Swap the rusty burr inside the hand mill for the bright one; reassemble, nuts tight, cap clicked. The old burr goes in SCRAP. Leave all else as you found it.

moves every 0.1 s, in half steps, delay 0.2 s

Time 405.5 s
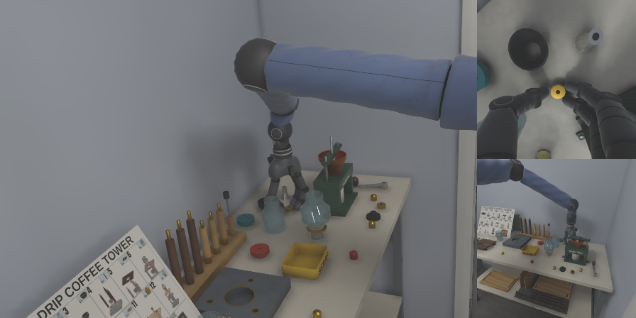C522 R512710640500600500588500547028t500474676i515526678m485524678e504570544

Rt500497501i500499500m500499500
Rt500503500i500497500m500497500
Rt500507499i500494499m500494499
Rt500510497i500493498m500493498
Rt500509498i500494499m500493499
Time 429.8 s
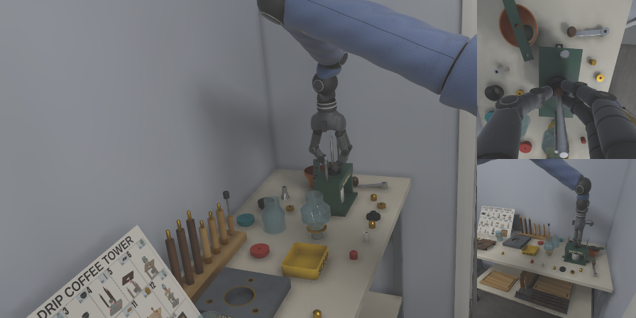C522 R549678644500600500590500457012t500482677i515517678m485516678e521536552

Ri500501500m500494500
Rt500501500i500499500m500497500
Rt500504499i500496499m500498498
Rt500508498i500493498m500496497
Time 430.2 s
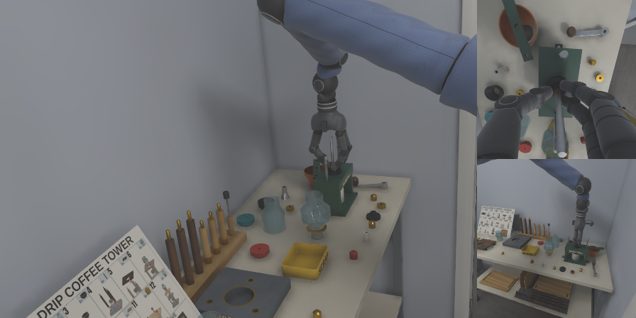C522 R550678644500600500590500457009t500481676i515516678m485510679e521536552

Rt500508497i500493497m500495497
Rt500505498i500495498m500497499
Rt500505498i500495498m500496499
hold
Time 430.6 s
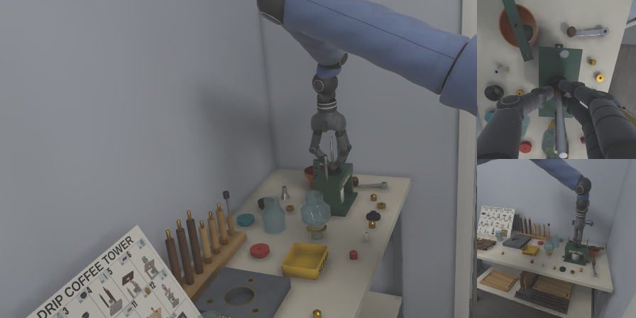C522 R549678644500600500590500457004t500485676i515513678m485509677e521536552

hold
R501478499t500506498i500495498
R501458499i500494498
R500436497
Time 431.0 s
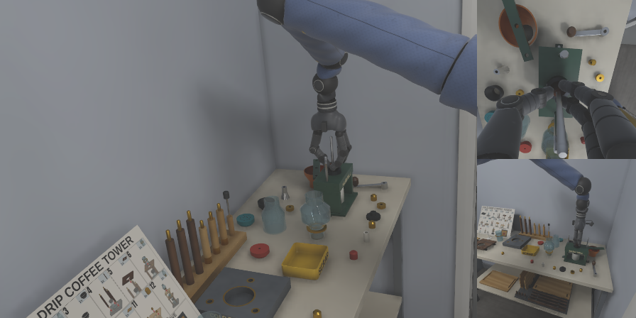C522 R549677644500600500590500457003t500485676i515513678m485508677e520536552

R502422496t500507497i500493498m500495498
R503414497
R501414499
R500416500t500508497i500492497m500495498
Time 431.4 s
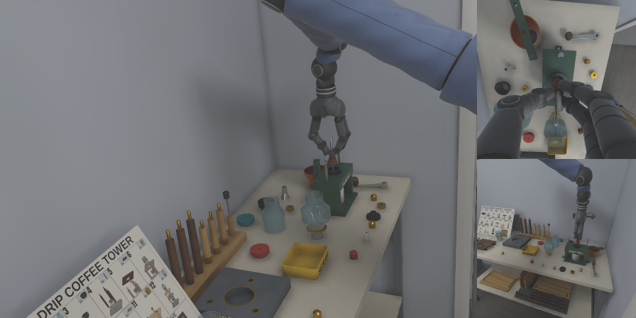C522 R550664644500600500590500457002t500485676i515513678m485508677e521529549

R500418497e523458493
R499424496
R498432489
R488448463
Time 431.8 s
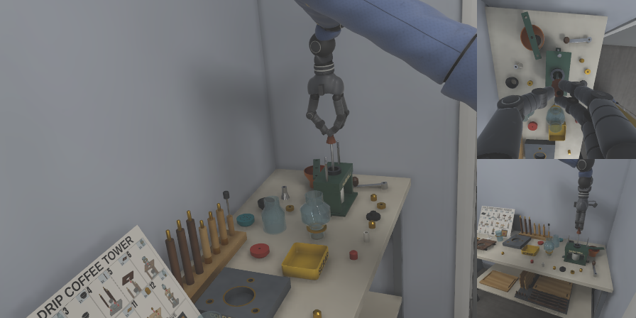C522 R549647644500600500590500457002t500486676i515513678m485507677e524519544

R473464435
R463480412500498500500
R461494401e464492428
R461508398e464498428
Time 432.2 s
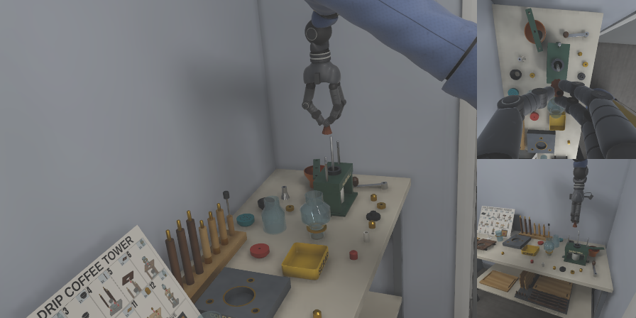C522 R545637634500600501590500457001t500486676i515513678m485507677e523512534

R462514399e464504428
R461520401e464510428
R461524401497498500500e464512428
R462526402e466514431
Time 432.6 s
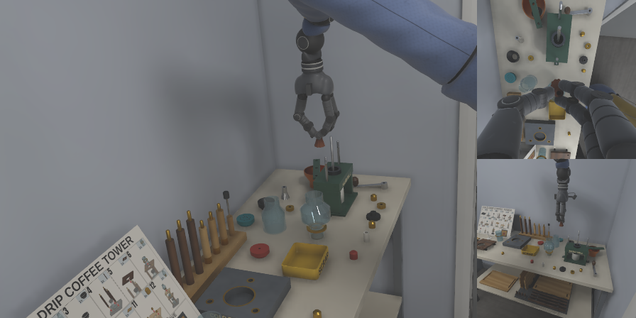C522 R537640613500600501590501457001t500486676i515513678m485507677e514510515

R462530402500498500500e468516426
R462536405500498500500
R462540405
R463546409
